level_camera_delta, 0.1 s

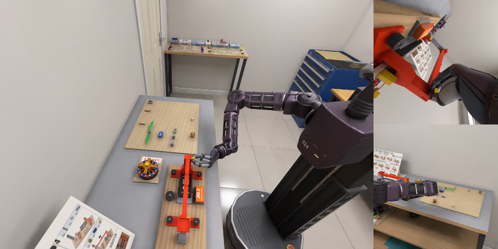R 58 615 463, -99 -11 3, -2 -9 -100, 6, tips 12 28 104, 19 44 104, 4 49 105, -8 37 47, -19 35 42. Base. Camera 1614, 3 66 75, 100 -4 0

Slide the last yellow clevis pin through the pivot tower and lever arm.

R498499501500500500494t499505498i500499500m500495498r500499500l501499501 B500500500
